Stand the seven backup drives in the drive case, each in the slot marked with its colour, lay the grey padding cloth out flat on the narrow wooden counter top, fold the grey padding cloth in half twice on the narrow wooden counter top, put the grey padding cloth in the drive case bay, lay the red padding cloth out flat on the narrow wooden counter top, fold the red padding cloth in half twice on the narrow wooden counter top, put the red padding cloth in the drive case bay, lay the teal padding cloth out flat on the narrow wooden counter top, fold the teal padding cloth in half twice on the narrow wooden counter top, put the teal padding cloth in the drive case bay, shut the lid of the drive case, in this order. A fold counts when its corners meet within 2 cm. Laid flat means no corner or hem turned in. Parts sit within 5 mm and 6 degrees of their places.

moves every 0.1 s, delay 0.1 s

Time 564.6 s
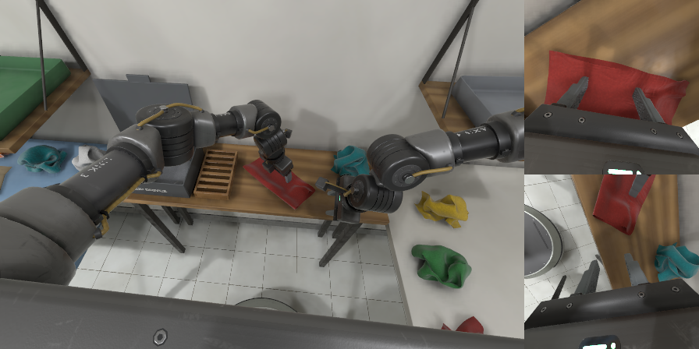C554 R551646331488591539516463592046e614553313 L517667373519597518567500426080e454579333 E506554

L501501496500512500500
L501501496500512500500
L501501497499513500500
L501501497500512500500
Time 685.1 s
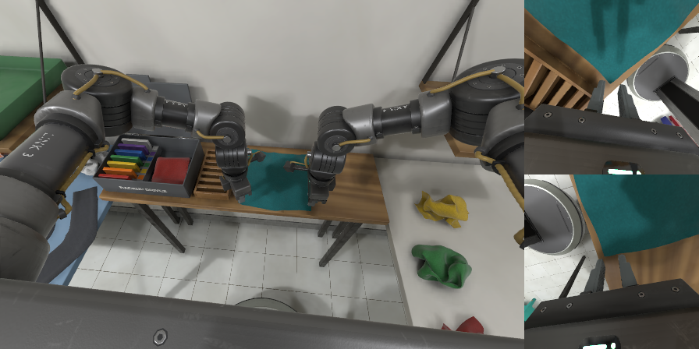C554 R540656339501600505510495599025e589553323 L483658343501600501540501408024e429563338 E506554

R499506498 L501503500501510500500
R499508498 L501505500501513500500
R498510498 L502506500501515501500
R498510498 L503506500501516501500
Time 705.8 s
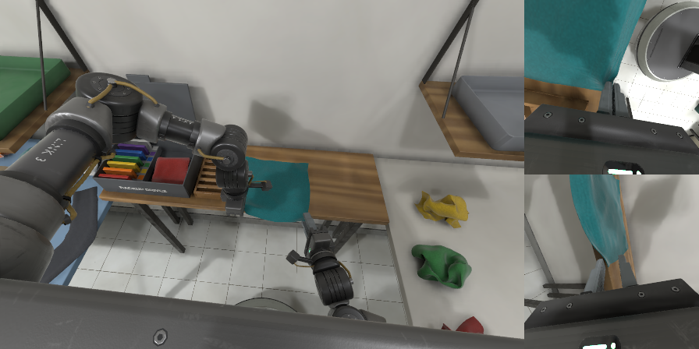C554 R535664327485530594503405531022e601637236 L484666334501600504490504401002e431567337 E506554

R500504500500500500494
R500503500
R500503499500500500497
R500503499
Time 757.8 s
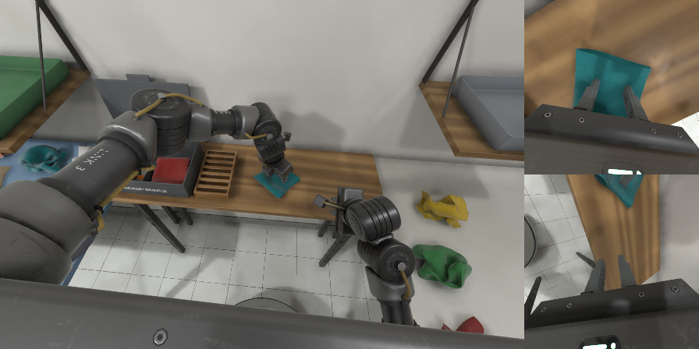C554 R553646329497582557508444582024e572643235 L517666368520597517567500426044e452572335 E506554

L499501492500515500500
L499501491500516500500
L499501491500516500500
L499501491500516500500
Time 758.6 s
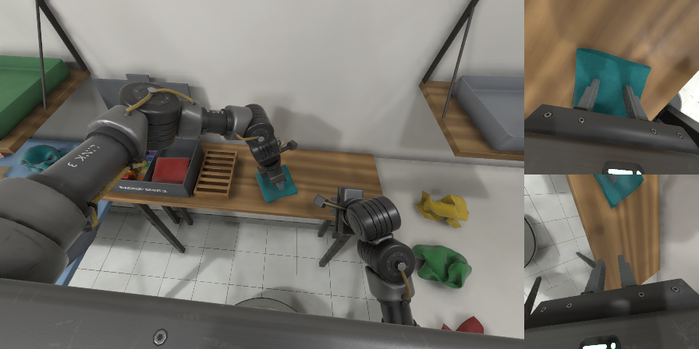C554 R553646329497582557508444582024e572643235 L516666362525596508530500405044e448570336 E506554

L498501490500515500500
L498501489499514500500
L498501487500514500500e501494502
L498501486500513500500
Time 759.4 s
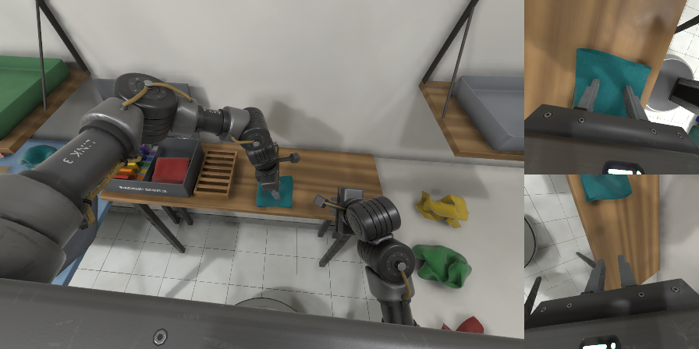C554 R553646329497582557508444582024e572643235 L515666353526596498493500400044e446567337 E506554

L499501489500503500500
L499501492
L499501494
hold
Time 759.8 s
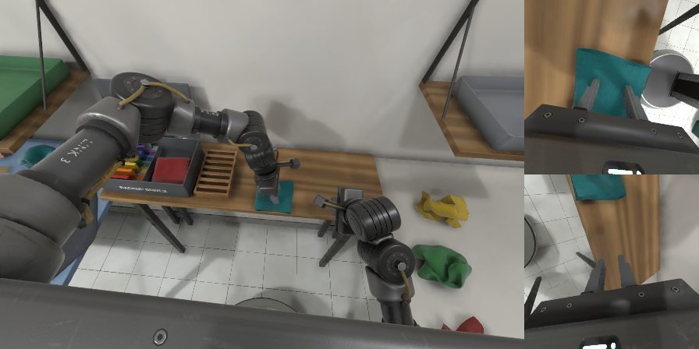C554 R553646329497582556508444582024e572643235 L514666348526596497488500401044e445567337 E506554

hold
hold
L500501498
L500501497
L500501495
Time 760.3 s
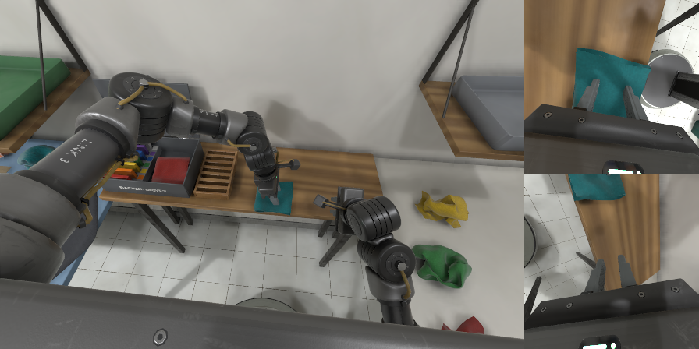C554 R553646329497582556508444582024e572643235 L514666347526596497488500401044e445567337 E506554

L499501493
L499501491
L499501491
L499501491
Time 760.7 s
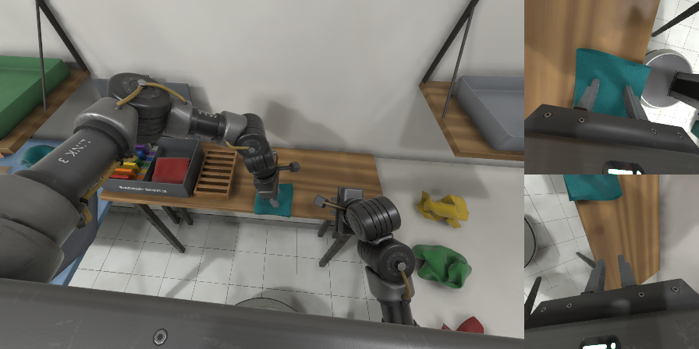C554 R553646329497582556508444582024e572643235 L514666345526596497488500401044e444567337 E506554

L499501492
L499501494
L500501495
hold
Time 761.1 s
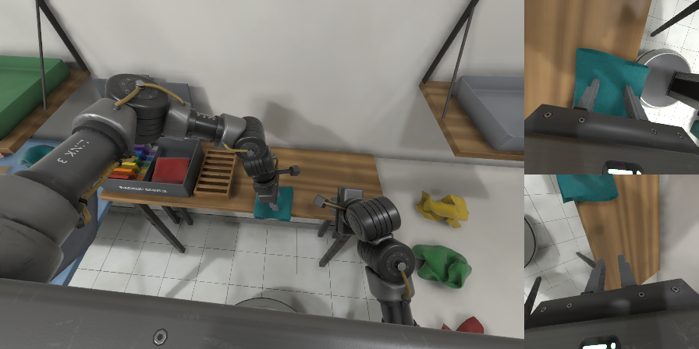C554 R553646329497582557508444582024e572643235 L514666342526596497488500401044e443567337 E506554

hold
hold
L499499500500500501503
L499497499500500501505
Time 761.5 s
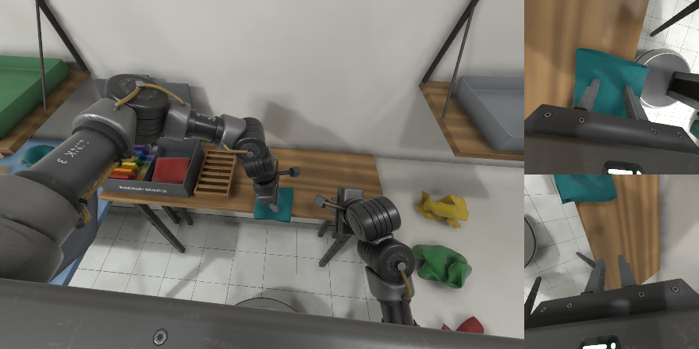C554 R553646329497582556508444582024e572643235 L514666341526596497488500401044e443567337 E506554

L500493499
L500489498501500500504
L499489496504500499500
L497491492507499499503
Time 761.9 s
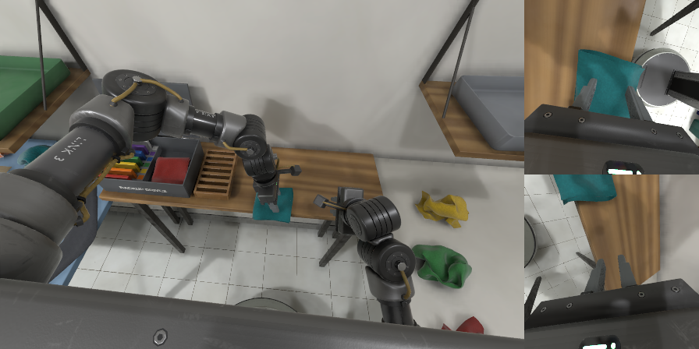C554 R553646329497582556508444582024e572643235 L513663341526597498488501401052e443565337 E506554

L497493489512499500500e499494501
L496494487515499500504e501494501
L496495485517499500500e506498500
L496495485517499499504e509501499
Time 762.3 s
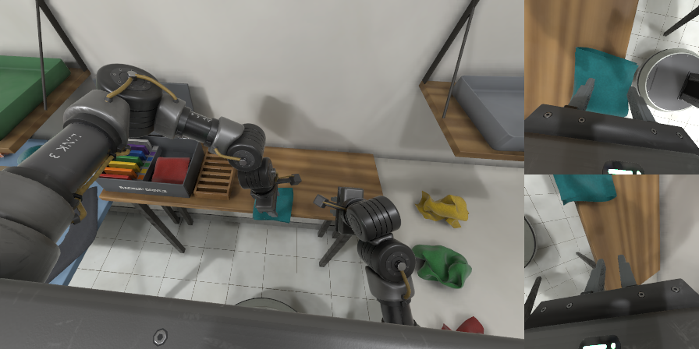C554 R553646329497582556508444582024e572643235 L512661336526595515489518402059e441563338 E506554

L496496485517499499500
L496498487518499499504
L497504490518499499500
L499508494518500499503
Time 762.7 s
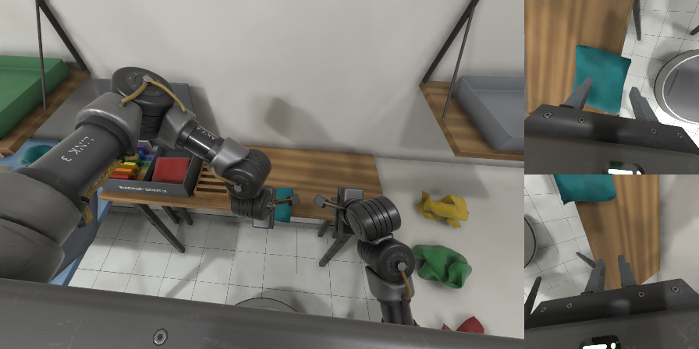C554 R553646329497582556508444582024e572643235 L510660330527587541491545411067e449566337 E506554

L499511496517500499500
L500512498516500499500e527525488
L500513500514500499500e523524488
L501512502512500499504
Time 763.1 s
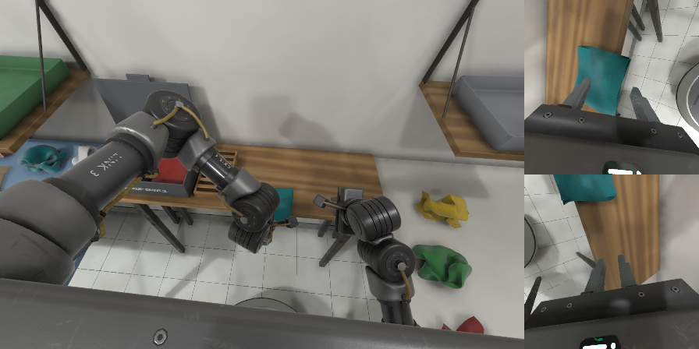C554 R553646329497582556508444582024e572643235 L510664329529575559492563423070e458576333 E506554

L501511504509500499500
L500510507507500499500e501510496
L500507507e497505498
L500505505502500500500e496503499
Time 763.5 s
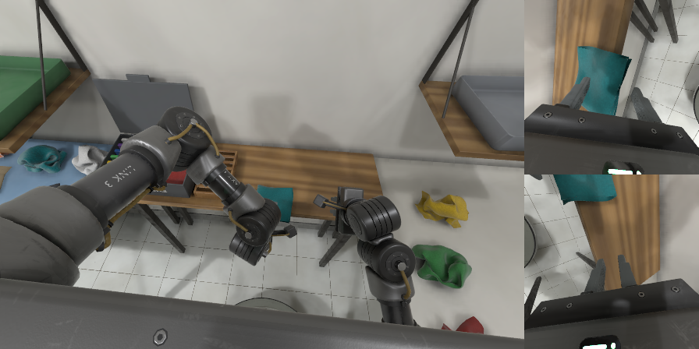C554 R553646329497582557508444582024e572643235 L510668331530569566493571430074e460580331 E506554

L500502502501500500500e499501500
Le500500499
hold
hold
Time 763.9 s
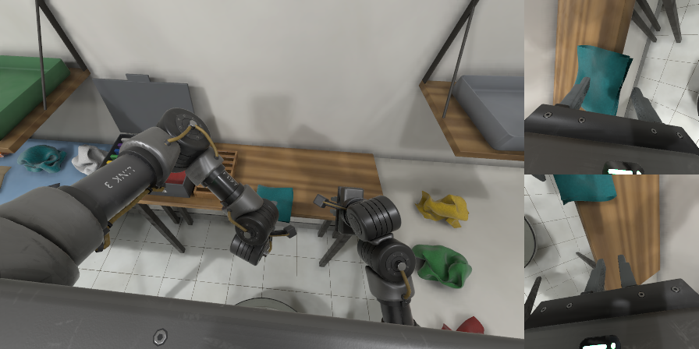C554 R553646329497582557508444582024e572643235 L510669332530568567493572431074e460581330 E506554

hold
L500500502
L500500503
L501500506
L501500508e501491502
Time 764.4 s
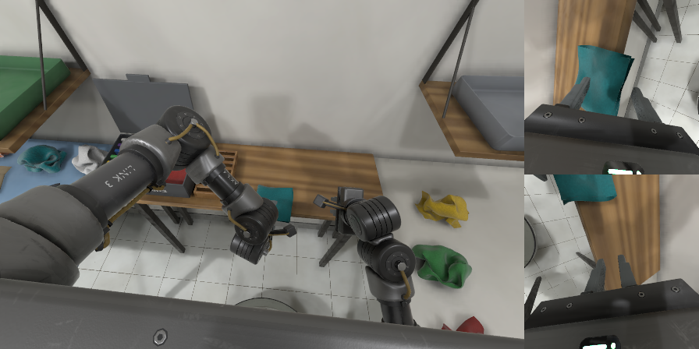C554 R553646329497582556508444582024e572643235 L510669333530568567493572431074e460580331 E506554

L501500509e498492502
L500500510e498491503
L500498508e497493502
L501497505500500500497e495497502
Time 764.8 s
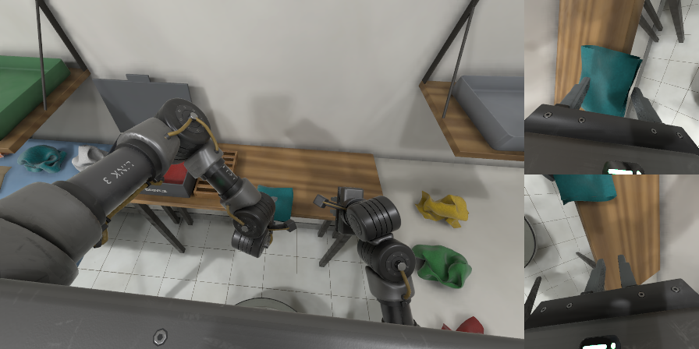C554 R553646329497582556508444582024e573643235 L511669337530568567493572431074e460576332 E506554

L501495502e491502502
L500494500500500500492e489504501
L499494497e489507500
L499495496500500500492
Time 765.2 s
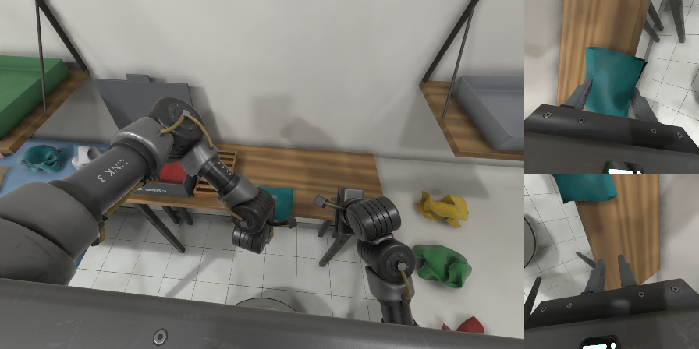C554 R553646329497582557508444582024e572643235 L511667337529568567493572431066e457577333 E506555

L500495496
L500494496500500500494
L500494496
L499494497
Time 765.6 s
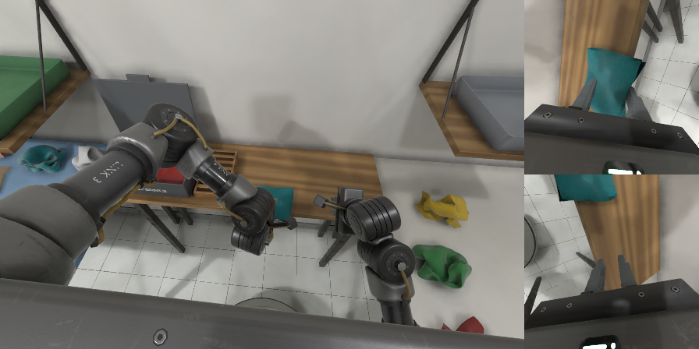C554 R553646329497582556508444582024e572643235 L511664335530568567493571430052e452581332 E506554

L499496498
L500497498
hold
hold
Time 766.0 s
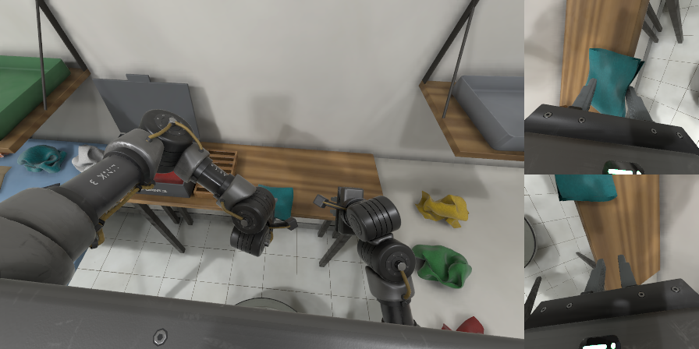C554 R553646329497582556508444582024e572643235 L511663335530568567493572430052e451583332 E506554

hold
L499501500500500500489
L500501499500500500479
L500502498
L500503496500500500478
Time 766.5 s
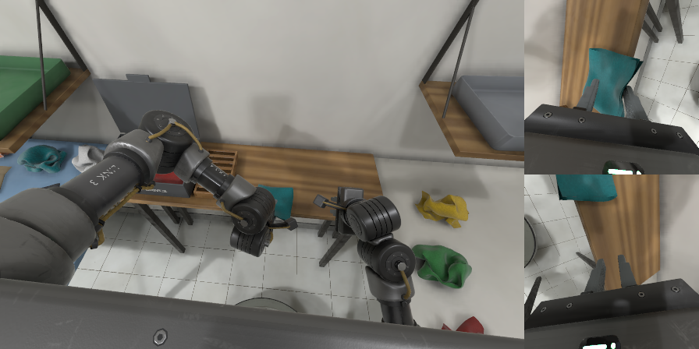C554 R553646329497582556508444582024e572643235 L511663334530568567493572431037e451583331 E506554

L499503496
L499503496500500500492
L499502497
L500502497500500500495
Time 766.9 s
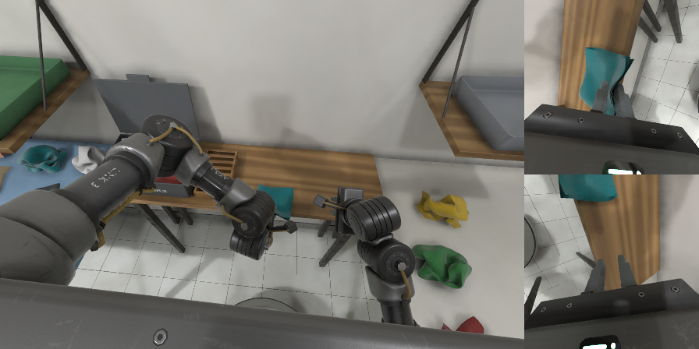C554 R553646329497582556508444582024e572643235 L510665333530568567493572430014e451585331 E506554

L500502497
L500502497500500500495
L500501497
L499502497
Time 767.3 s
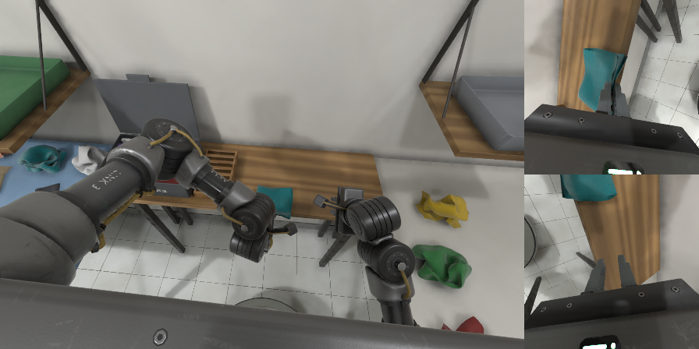C554 R553646329497582557508444582024e572643235 L510665332530568567493572431005e450587330 E506554

L499502497
hold
L500501498
L500500498
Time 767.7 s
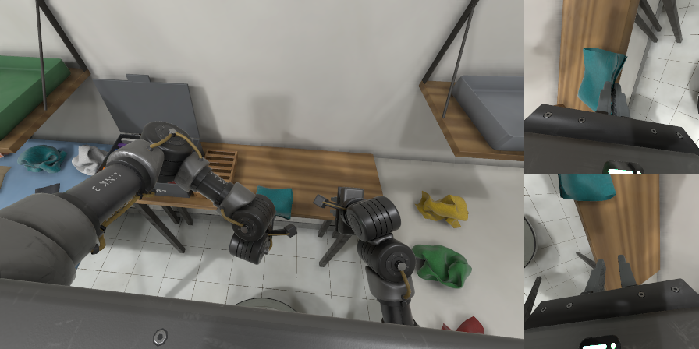C554 R553646329497582557508444582024e572643235 L510665331530567568493572431005e450588329 E506554

hold
L500500499
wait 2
L500500499
hold
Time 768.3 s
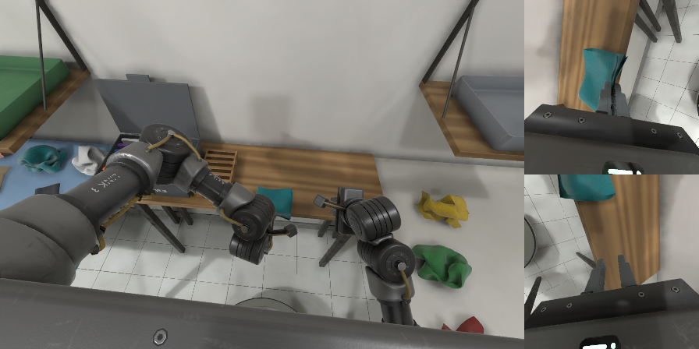C554 R553646329497582556508444582024e572643235 L510665331530568567493572431005e449590329 E506554

hold
hold
L500498501499500500500
L500496502498500500500
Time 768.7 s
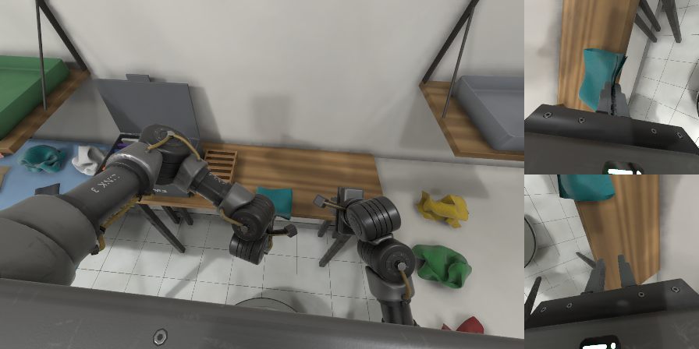C554 R553646329497582556508444582024e572643235 L510665331530568567493572431004e448589329 E506554

L500492503496499500500
L500489504495499501500
L500486506494499502500e493497502
L500483508493500502500e499481509
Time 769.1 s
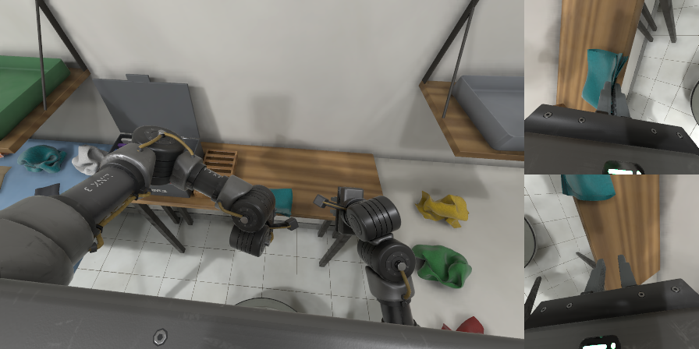C554 R553646329497582557508444582024e572643235 L510661332528572563493567426004e445590329 E506555

L500481510491499502500e502466516
L500481512490499502500e501460516
L500479513490499502500e499456515
L499478514489499502500e495455513
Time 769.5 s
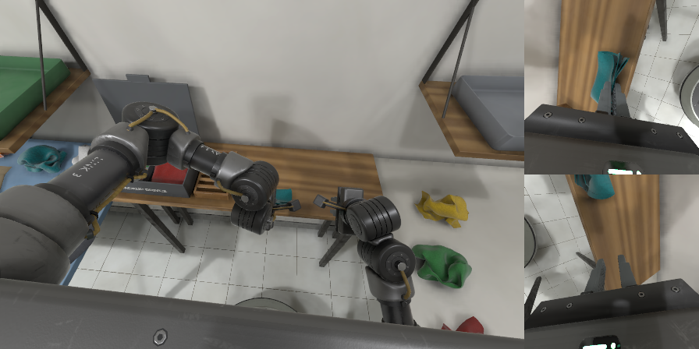C554 R553646329497582556508444582024e572643235 L510654337526580554492558419004e445579334 E506554

L498478514489499502500e493457510
L498477515489500503500e489464508
L497476515489500503500e487471505
L495475516490500502500e485474503
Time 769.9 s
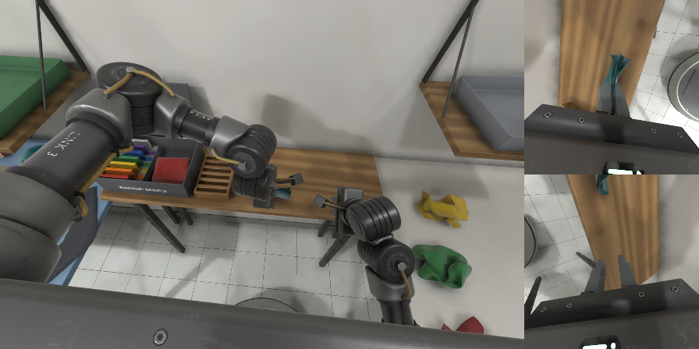C554 R553646329497582557508444582024e572643235 L509645343522588542491545411004e443562338 E506554

L493474518491499502500
L491474518492499502500
L489474518492500502500
L486474519493500502500
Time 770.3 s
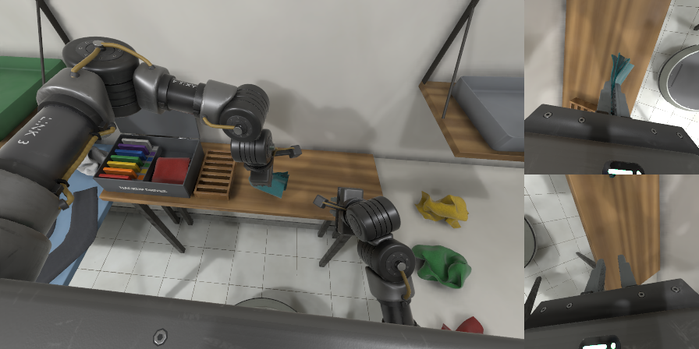C554 R553646329497582556508444582024e573643235 L506635350519593531491533406004e437552339 E506554

L482476518494499502500
L476479517496499502500
L469482516
L464486515499500501500
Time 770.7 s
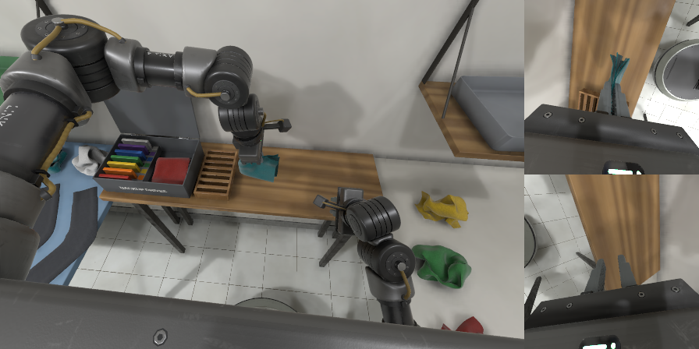C554 R553646329497582556508444582024e572643235 L498625357517596524490526404004e430545339 E506554

L460488515
L458489516500500501500e464491492
L458489516501500501500e463489490
L458489515
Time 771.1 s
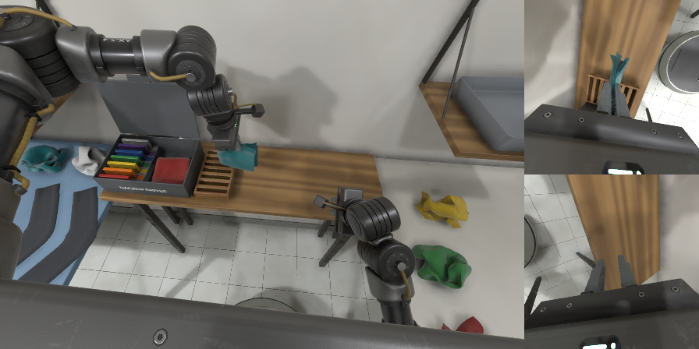C554 R553646329497582556508444582024e573643235 L482620363516596524490526404004e415541336 E506554

L459490514501500500500
L460491514501499500500
L462494514502499501500
L463496513502500501500
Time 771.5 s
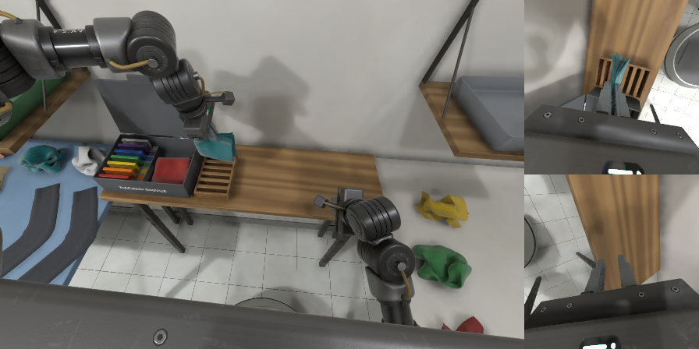C554 R553646329497582557508444582024e573643235 L465616369516595526491527404004e401538331 E506554

L464498513
L465500512501500500500
L466501512502500500500
L466501512e479500487
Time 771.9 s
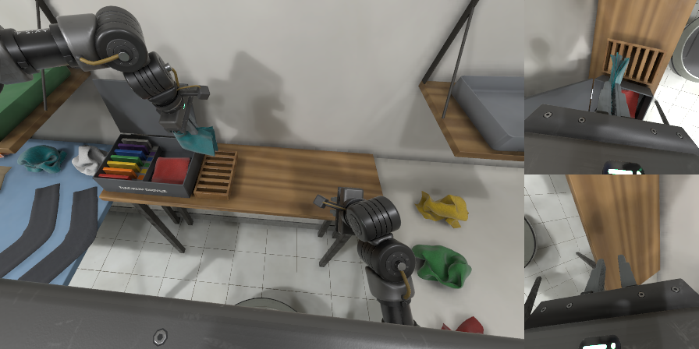C554 R553646329497582556508444582024e572643235 L451616374515595528490529405004e390539326 E506554

L466501512502500500500e479500486
L466501512502500500500
L466501512502499500500
L468501512
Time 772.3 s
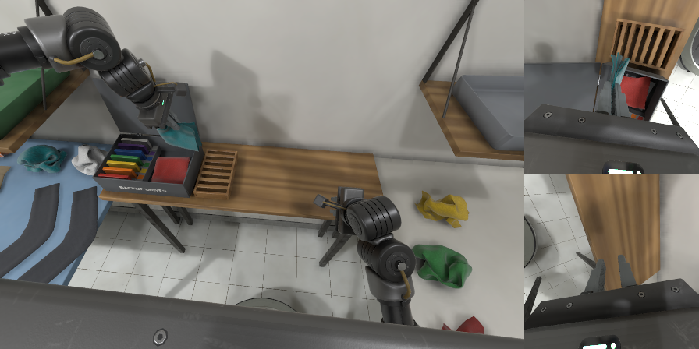C554 R553646329497582556508444582024e572643235 L437616379515594530490532406004e381539321 E506555

L472503511502500500500
L477506509
L484509507501500500500
L490511506
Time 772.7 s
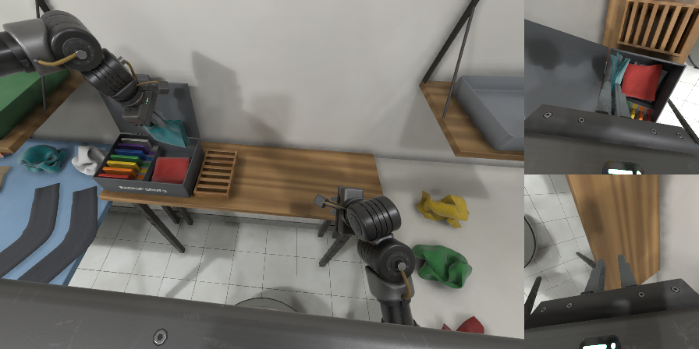C554 R553646329497582557508444582024e572643235 L426618384515593532490534406004e376541317 E506554

L495511504
L499510503
L500508501
L500506500
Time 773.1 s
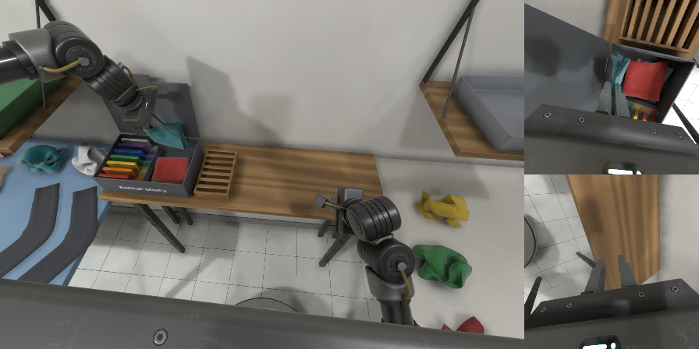C554 R553646329497582556508444582024e572643235 L424622385516593532491534406004e376544316 E506554

hold
hold
hold
hold
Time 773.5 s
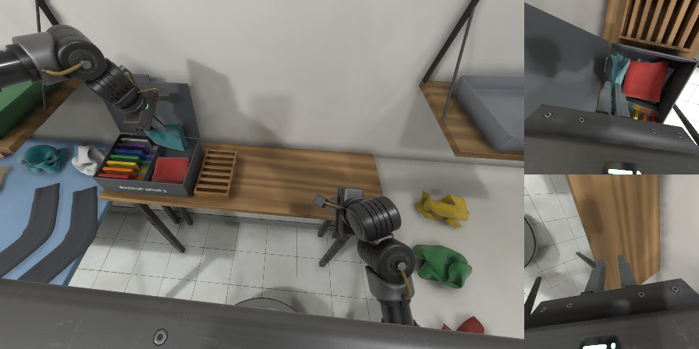C554 R553646329497582556508444582024e572643235 L424623385515593532491534406004e376545317 E506554

hold
hold
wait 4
L501502500
L501506500
